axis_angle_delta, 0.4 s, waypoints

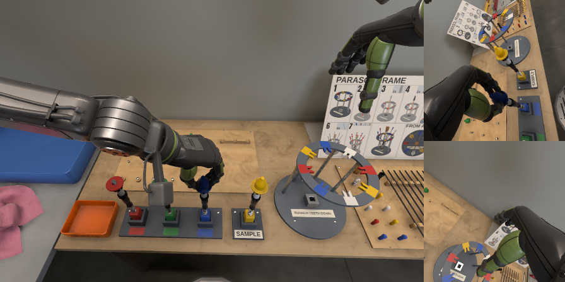R 422 -253 411, 0 0 -100, 100 0 0, 96, tips 15 -12 123, 21 106 124, 4 106 125, -13 107 122, -28 104 102. L 325 18 236, 0 1 -100, -42 91 0, 17, tips 16 -30 124, 24 -63 125, 6 -62 125, -10 -40 59, -21 -40 54. Base. Head 0 49. Camera 100 -1 625, 66 0 -75, 0 -100 0

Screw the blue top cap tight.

right position: 0.0 0.0 0.0; rotation: -0.98 0.08 0.20 0.1
left position: 0.2 -0.1 0.0; rotation: 0.00 0.02 -1.00 33.2; gripper: 0.2; thumb: -0.1 -1.2 -0.4; index: -0.1 0.5 -0.2; middle: 0.0 0.7 -0.3; ring: 0.0 -0.1 -0.2; little: 0.0 -0.1 -0.2
base: 0.0 0.0 0.0
